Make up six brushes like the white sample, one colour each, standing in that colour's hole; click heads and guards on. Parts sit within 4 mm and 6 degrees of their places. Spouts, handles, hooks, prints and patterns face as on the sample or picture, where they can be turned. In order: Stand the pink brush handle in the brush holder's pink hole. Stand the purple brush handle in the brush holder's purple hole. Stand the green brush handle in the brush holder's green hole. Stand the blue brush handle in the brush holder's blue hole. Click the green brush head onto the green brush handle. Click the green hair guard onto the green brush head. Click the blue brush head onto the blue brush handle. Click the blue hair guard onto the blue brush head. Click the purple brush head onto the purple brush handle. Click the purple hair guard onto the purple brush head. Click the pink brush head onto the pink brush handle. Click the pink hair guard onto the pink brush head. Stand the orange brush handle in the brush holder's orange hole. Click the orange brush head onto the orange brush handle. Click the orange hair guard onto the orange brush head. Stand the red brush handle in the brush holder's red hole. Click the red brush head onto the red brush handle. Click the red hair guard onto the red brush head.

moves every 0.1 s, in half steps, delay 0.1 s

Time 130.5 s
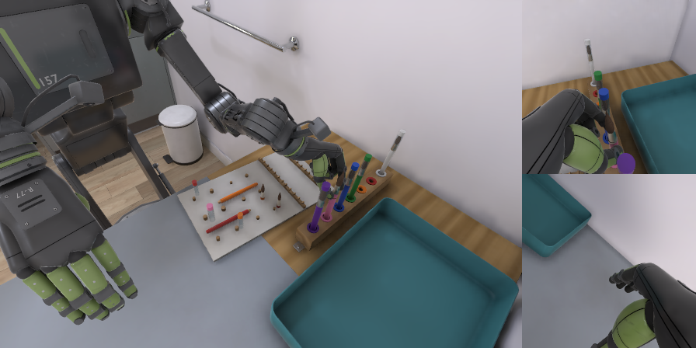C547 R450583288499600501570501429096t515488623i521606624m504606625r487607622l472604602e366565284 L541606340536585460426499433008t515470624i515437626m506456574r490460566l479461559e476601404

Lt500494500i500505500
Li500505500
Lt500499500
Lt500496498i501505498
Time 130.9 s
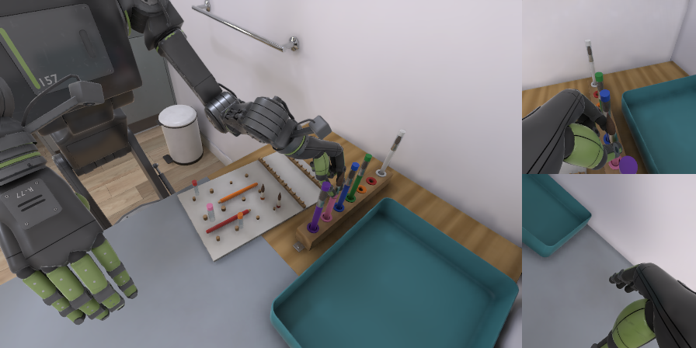C547 R450583289499600501570501429096t515488623i521606624m504606625r487607622l472604602e366565284 L541606340536585460426499433002t515466625i516441626m506456574r490460566l479461559e476601405

L499498503t501492497i502509497m500500497r500499498l500499498
Lt501487496i502511496r500500497l501500497
L498498501502500504500t501489496m500500497r500500497l501499497
L497498499504500504500t500488496i501511496m500500497r500500497l501499497
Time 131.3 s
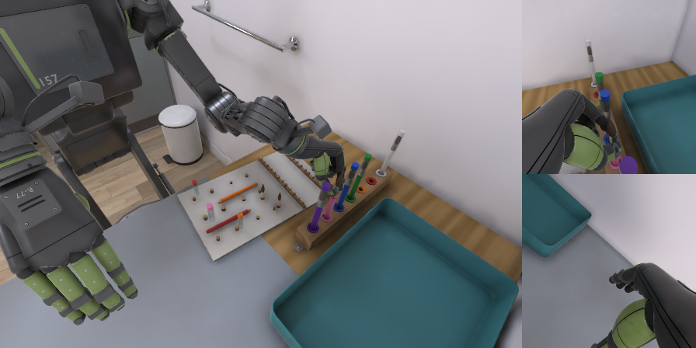C547 R450583288499600501570501429096t515488623i521606624m504606625r487607622l472604602e366565284 L541606340535585460426499433001t516465624i516443625m506456572r490460564l479461557e476601405

L497498499504500504500m500500497r500500497
L497498499504500504500m500500497r500500497l500500498
L500498500504500504500t501489497m500500497r500500497l500500498
L500498500504500504500
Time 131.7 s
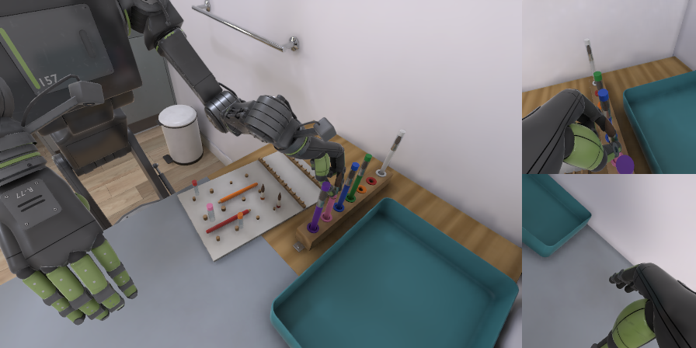C547 R450583288499600501570501429096t515488623i521606624m504606625r487607622l472604602e366565284 L540606340532587463426499433000t515465624i516443625m506456568r490460560l479460554e477600403

L498498501m500500497r500499497l500499498
hold
Lm500500497l500499498
Lr499499499
Lt501486495i502514495m500499499r499498499
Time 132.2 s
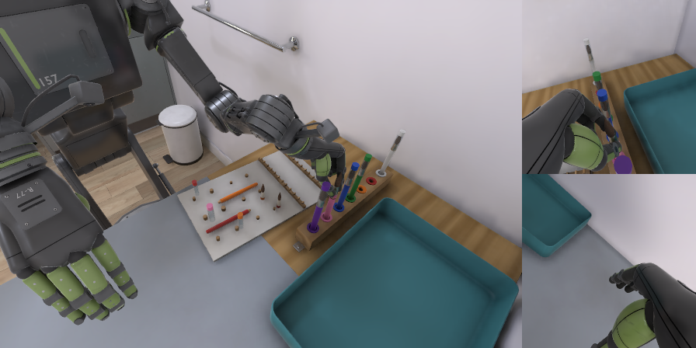C547 R450583289499600501570501429096t515488623i521606624m504606625r487607622l472604602e366565284 L540606340531588465426499433000t515465624i516443625m506456564r490459557l478459551e477599402

L500500500t503476490i505523489r499498500l500500501
L499502498t504468485i506530484
L499502498i506530483r500499500l500499500
L499504498m500500499l500500499
L498510501i506530483
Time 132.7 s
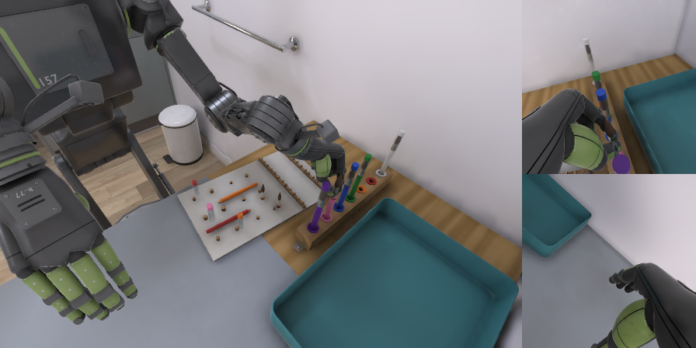C547 R450583289499600501570501429096t515488623i521606624m504606625r487607622l472604602e366565284 L540606339531588465426499433000t515464624i516444625m506455564r490457557l478458552e477599401

L498518501r500500499
L499524503
L499532503
L499538503504500503500
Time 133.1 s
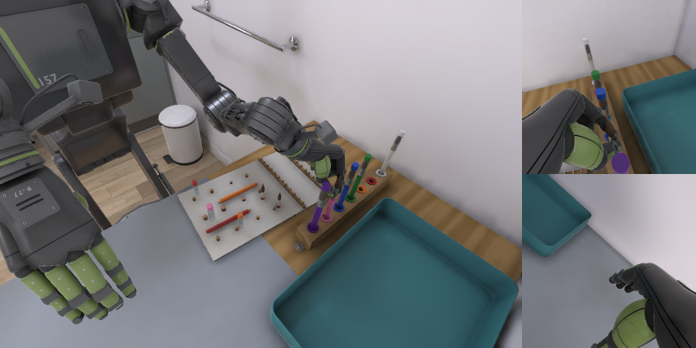C547 R449583289499600501570501429096t515488623i521606624m504606625r487607622l472604602e366565284 L540606339532588464426499433000t516464624i517444625m506455563r490457556l478458551e477599401

L501542502
L501538502
hold
hold
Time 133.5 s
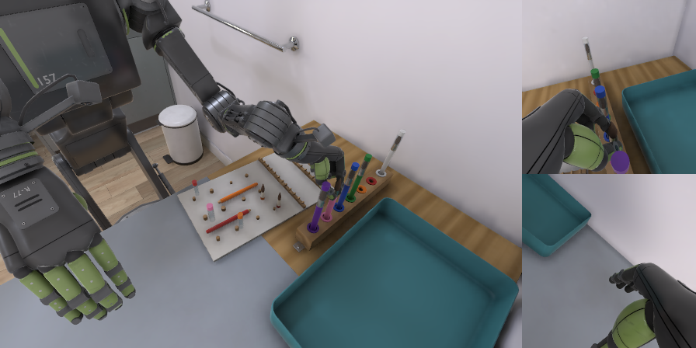C547 R449583289499600501570501429096t515488623i521606624m504606625r487607622l472604602e366565284 L540608339533587464426500433000t517465624i517446624m507455563r490457556l478458551e476600402

hold
L499526503t501482494i502515494
L499516503t499500500i500500501
L499508503t500502500i500498500
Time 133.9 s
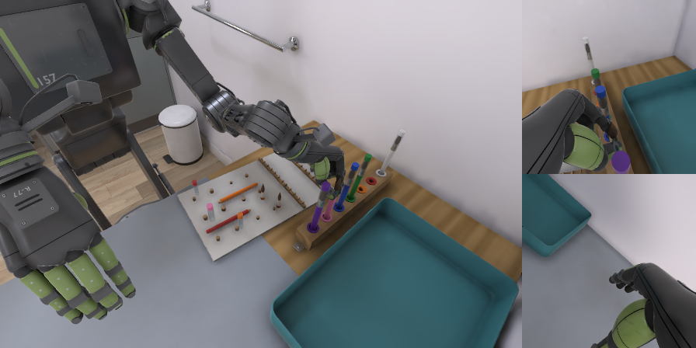C547 R449583289499600501570501429096t515488623i521606624m504606625r487607622l472604602e366565284 L540608339533587464426500433000t517465624i517446624m507455563r490457556l478458551e476600402

L499500503t500504500i500496500
L499496503t499507500i499490500m500500502r500501502l500501501
L496494504t499508500i499487501m500503504r500503503l501503503
L491488509t499505500i499491501m500500505r500502506l501502505
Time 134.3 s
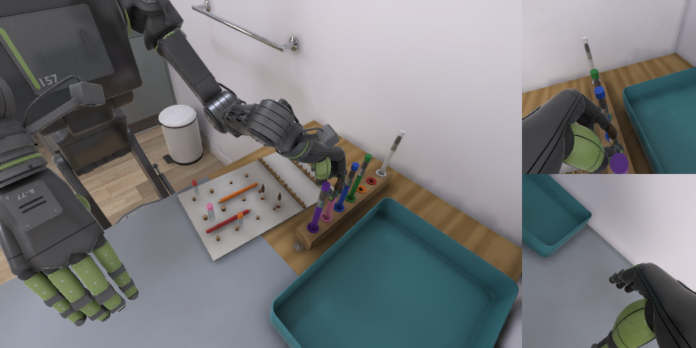C547 R450583288499600501570501429096t515488623i521606624m504606625r487607622l472604602e366565284 L541608339531589465426499433007t517470625i517441624m507455563r490457556l478459551e477599401

L484484517t499501500i499497501m500502505r500501504e505502511
L467482523500506500500t499499500m500500506
L450484525501512502500m500500503r500500502l500499503
L441494520503522501500m500500502r500500502
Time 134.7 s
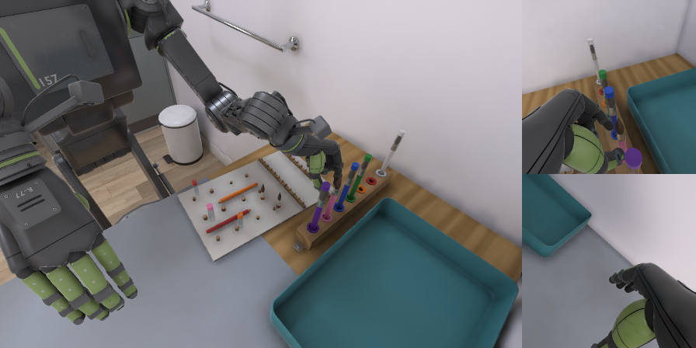C547 R450583288499600501570501429096t515488623i521606624m504606625r487607622l472604602e366565284 L537605342530589465425499434015t515475625i515432626m507457570r490460562l478461556e477601404

L440502514504532500500m500500502r500500502l500500502
L440508510506536499500r500500502l501500501
L441510507507538501500m500500502r500500502l501500501
L443510506505538502500m500499502r500500502l501500501
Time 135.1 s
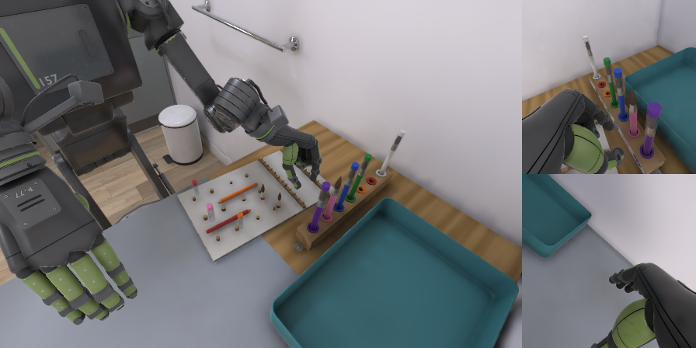C547 R450583289499600501570501429096t515488623i521606624m504606625r487607622l472604602e366565284 L523605345522590462413501451014t515474625i515432626m507457573r490460564l478460558e474607412

L441510507504536500500e495516540
L438512506504536500500
L440512505505536502500
L439512503505538502500
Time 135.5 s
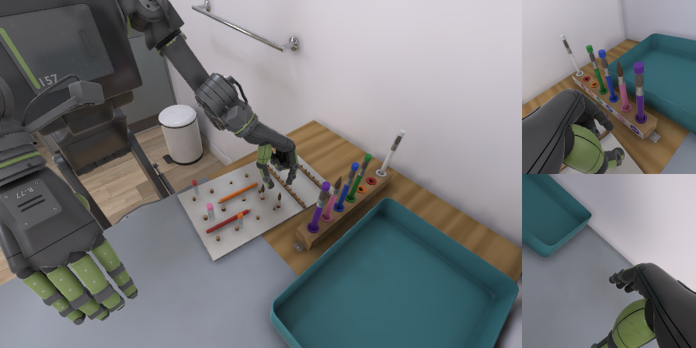C547 R450583289499600501570501429096t515488623i521606624m504606625r487607622l472604602e366565284 L510608346511591461403502478015t515474625i515432626m507456574r490460566l479460559e472611421

L439512503505538502500
L439514503505536502500
L439514503504538500500
L442512504504538500500
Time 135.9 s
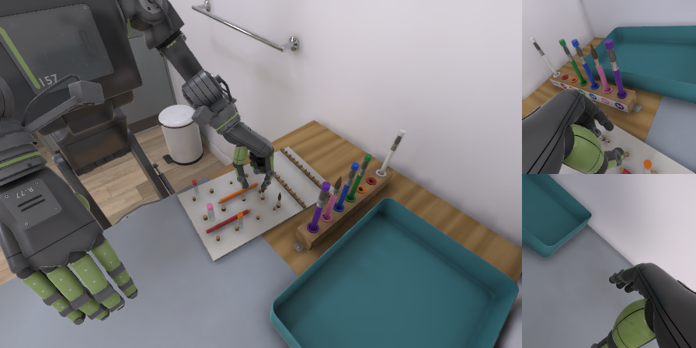C547 R450583289499600501570501429096t515488623i521606624m504606625r487607622l472604602e366565284 L498611347500593463400502503015t515474625i515432626m507456575r490460566l479460559e470614427

L441514502505536502500
L443514502504536503500e501500524
L445514502503534501500
L449516505503528501500
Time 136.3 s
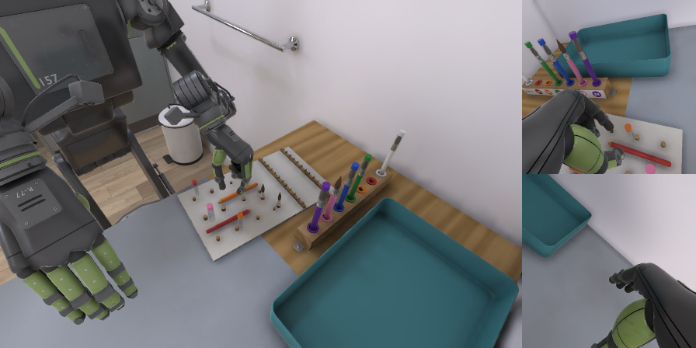C547 R450583289499600501570501429096t515488623i521606624m504606625r487607622l472604602e366565284 L483615348489594468406500534015t515474625i515432626m507456575r490460566l479460559e469615433

L457518503503522501500
L474518502503514501500
L489516501
L498510501
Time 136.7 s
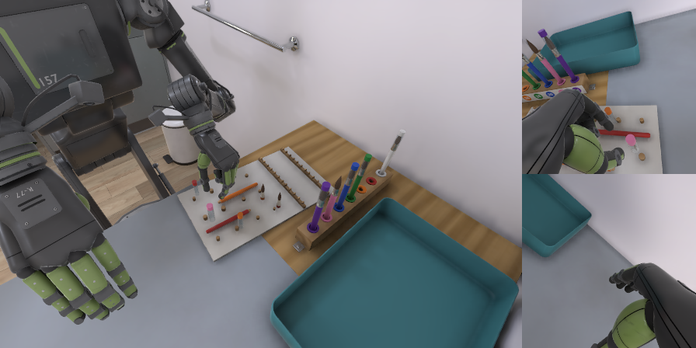C547 R450583289499600501570501429096t515488623i521606624m504606625r487607622l472604602e366565284 L474619348484595473413499550015t515474625i515433626m507456575r490460566l479460559e467616437

hold
hold
hold
L495504494
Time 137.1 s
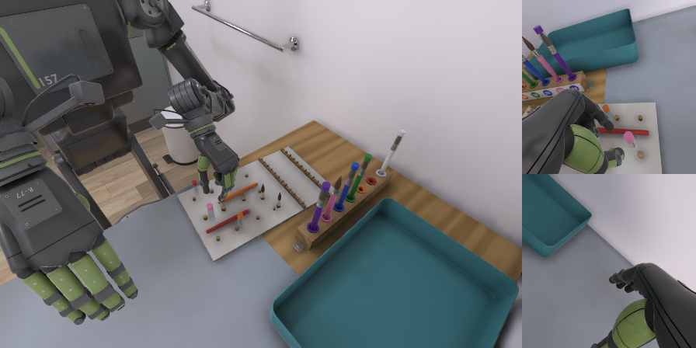C547 R450583289499600501570501429096t515488623i521606624m504606625r487607622l472604602e366565284 L474620348483595473413499550015t515474625i515433626m507456575r490460566l479460559e467616438

L491514487
L488528481
L488538481
L492538488
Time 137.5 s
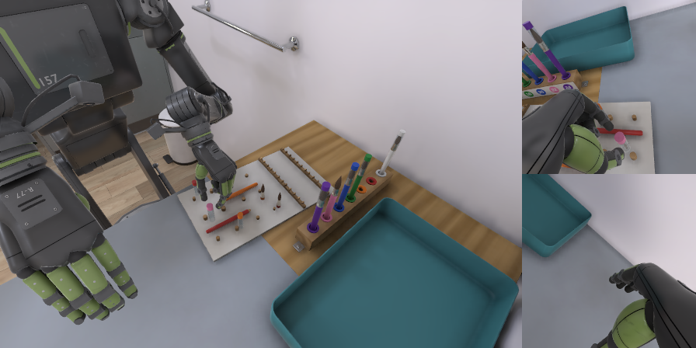C547 R450583289499600501570501429096t515488623i521606624m504606625r487607622l472604602e366565284 L472624345483595473413499550015t515474625i515432626m507456575r490460566l479460559e465617437

L496530497t500494500i500507500
L498520501
L498512501i501507500
L498504501t500495500i501507500
